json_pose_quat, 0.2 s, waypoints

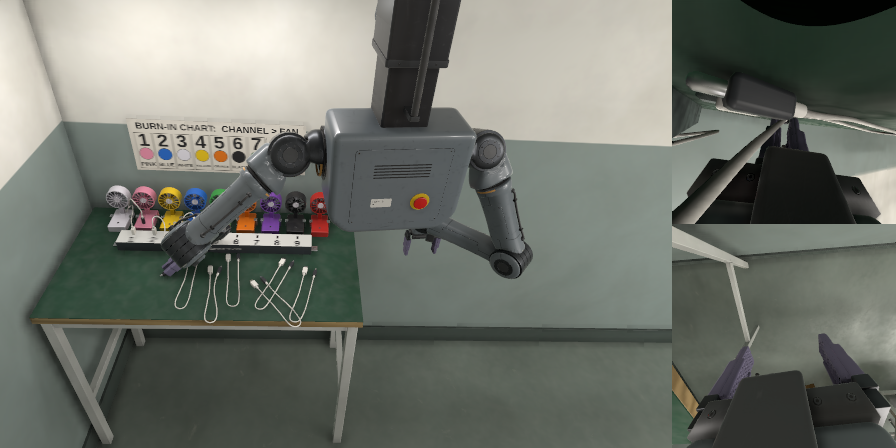R 219 -235 26, 0 0 -100, 0 -100 0, 94. L 203 622 20, -30 78 -55, -93 -36 0, 13. Base. Camera -945 324 1133, 76 -16 -63, -15 -99 7
{"right": {"position": [0.219, -0.235, 0.026], "rotation": [0.000, -1.000, 0.000, -0.001], "gripper": 0.094}, "left": {"position": [0.203, 0.622, 0.020], "rotation": [0.268, -0.724, 0.499, 0.393], "gripper": 0.013}, "base": [0.000, 0.000, 0.000]}

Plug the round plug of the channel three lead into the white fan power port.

{"left": {"gripper": 0.000}}
